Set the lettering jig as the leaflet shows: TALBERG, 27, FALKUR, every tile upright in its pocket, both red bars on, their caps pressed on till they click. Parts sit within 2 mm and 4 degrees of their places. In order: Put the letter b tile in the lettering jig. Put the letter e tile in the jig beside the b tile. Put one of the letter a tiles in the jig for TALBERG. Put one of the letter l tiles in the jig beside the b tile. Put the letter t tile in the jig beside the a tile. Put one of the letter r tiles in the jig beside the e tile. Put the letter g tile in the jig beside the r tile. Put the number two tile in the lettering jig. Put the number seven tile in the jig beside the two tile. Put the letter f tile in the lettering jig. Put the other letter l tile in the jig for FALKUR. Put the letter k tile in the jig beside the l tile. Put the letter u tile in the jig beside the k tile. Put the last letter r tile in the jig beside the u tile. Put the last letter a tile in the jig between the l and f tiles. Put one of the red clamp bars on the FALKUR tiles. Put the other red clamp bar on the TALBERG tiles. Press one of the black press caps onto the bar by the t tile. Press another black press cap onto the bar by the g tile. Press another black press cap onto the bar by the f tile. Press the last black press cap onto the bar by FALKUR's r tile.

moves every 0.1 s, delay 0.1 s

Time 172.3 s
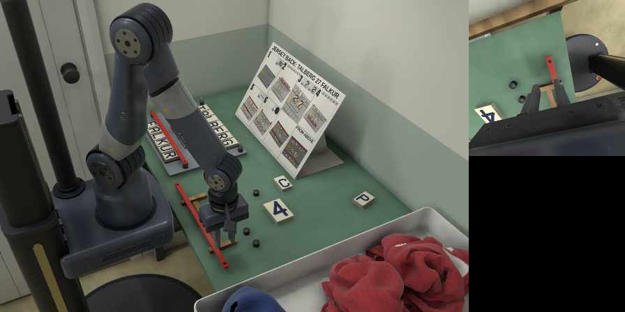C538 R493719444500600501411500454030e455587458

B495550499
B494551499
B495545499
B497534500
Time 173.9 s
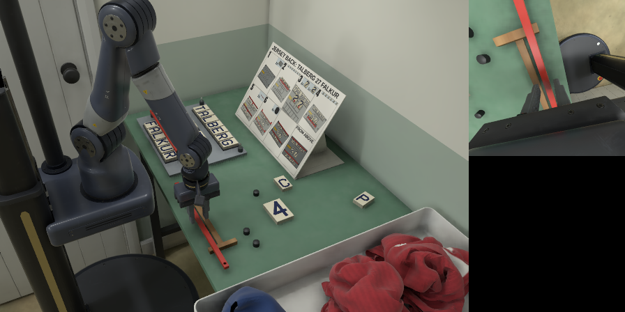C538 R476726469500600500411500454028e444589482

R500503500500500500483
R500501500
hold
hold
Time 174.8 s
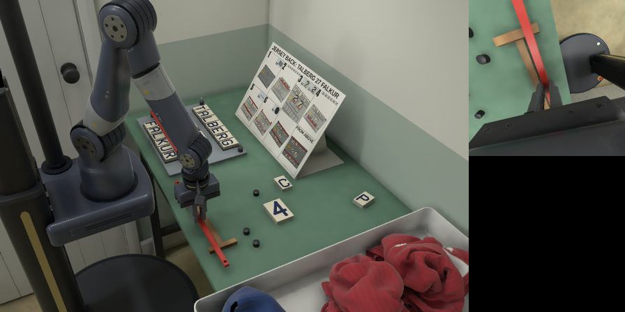C538 R476724469500600500411500454013e443589482

R502474525
R503483537
R504492550
R505497559
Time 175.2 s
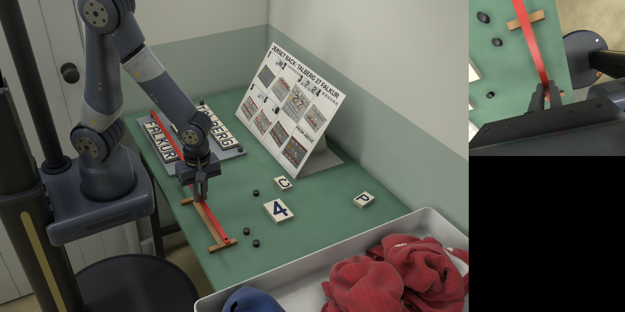C538 R477713479500600500411500454013e432584490

R505499562
R505500563
R505500563
R506500564
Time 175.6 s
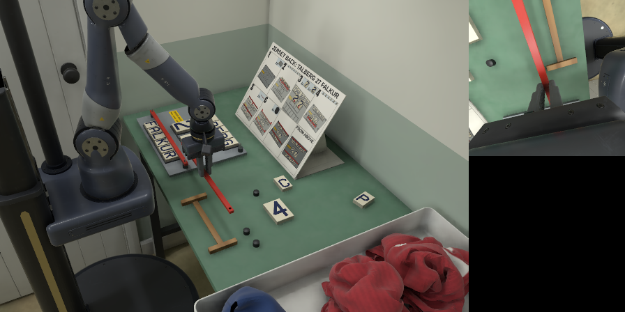C538 R479713505500600499411500454013e432584499

R506500562
R506500563
R505500563
R506500563
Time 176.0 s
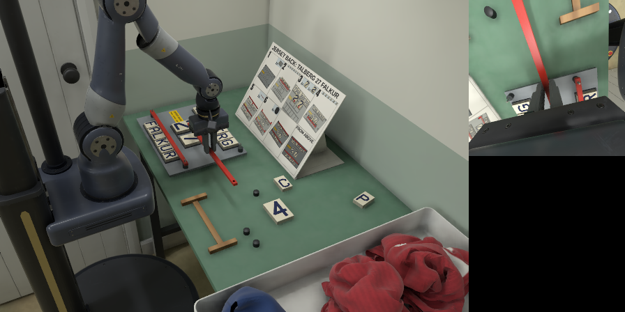C538 R481712533500600499411500454013e436586509

R506500563
R506500562
R506500562
R505500560
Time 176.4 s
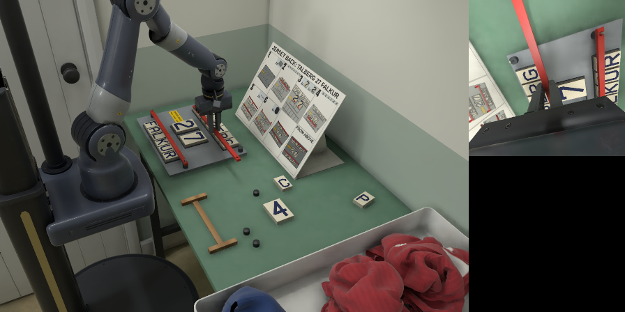C538 R484712561501600500411500454013e440591523

R504500554
R504500542
R503500529
R502499517
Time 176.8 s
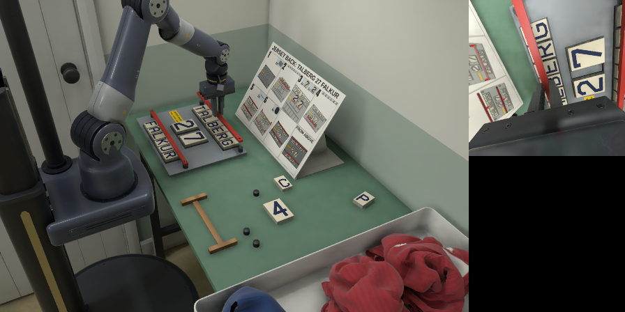C538 R485712584501600500411500454013e443598536

R501499507
R500499502
hold
hold
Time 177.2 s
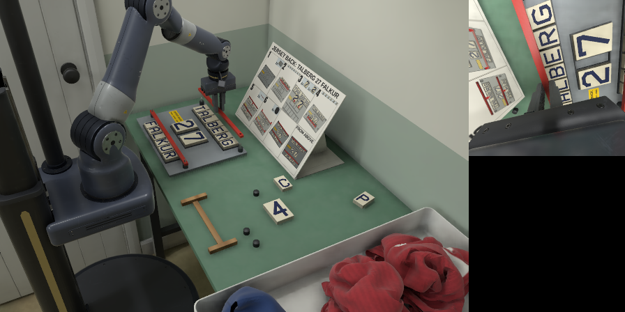C538 R486713589500600501411501454013e444600538

hold
hold
R500499498
R500499497
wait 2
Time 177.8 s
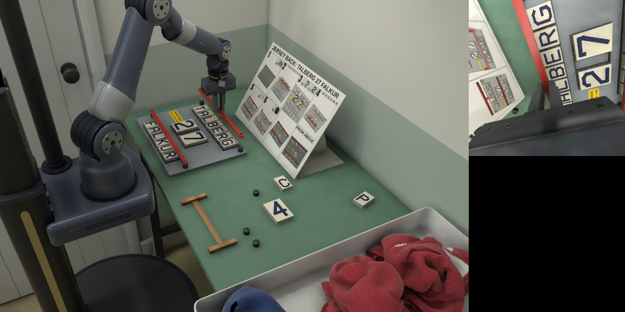C538 R486713589500600501411501454013e444600538

hold
R500502497
R501505496
R501507496500501500500
R500507497
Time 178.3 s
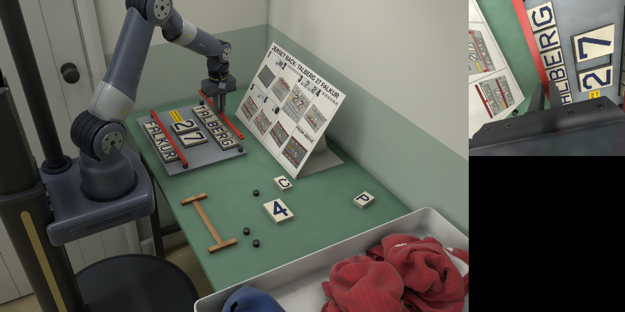C538 R486714588500600501411501454013e445600538

R500505498
R500503498
hold
hold
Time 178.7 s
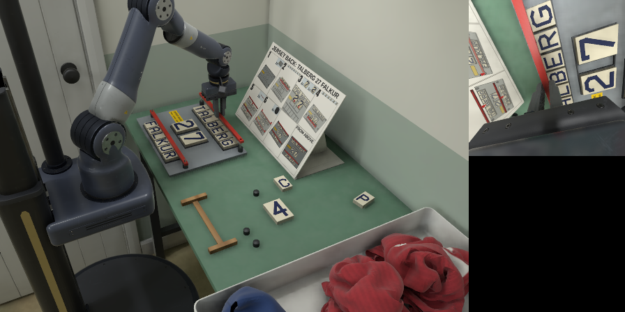C538 R486717587500600500411500455013e446601539

hold
R499500500
R499502501
R499503501
R500504500
R500505499
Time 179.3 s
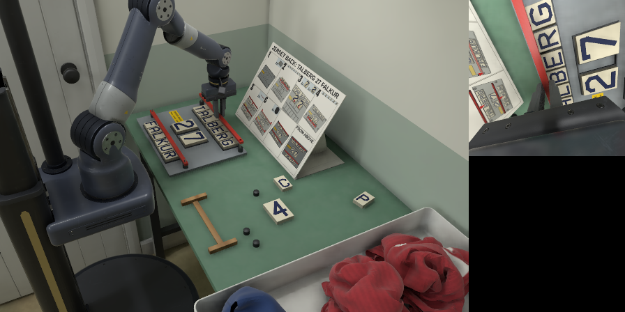C538 R486718588500600500411501455013e446602540

R499505499
R499504499
R499506499
R500499499
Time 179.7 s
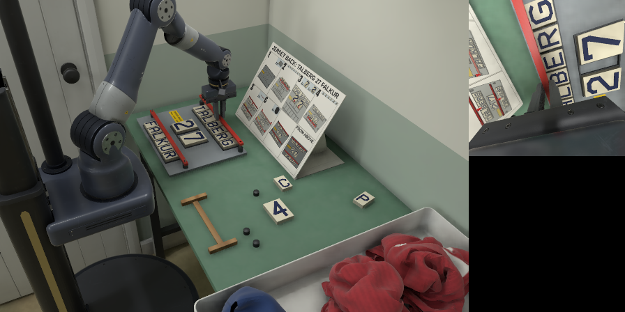C538 R486719588501600501411501455013e446602540

hold
hold
R499499499
hold
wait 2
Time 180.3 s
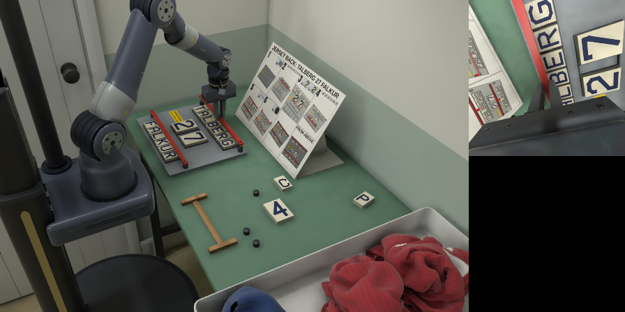C538 R486719588500600500411501455013e446603540

R500497499
R500495499
R499496500
R498498501
R498501501
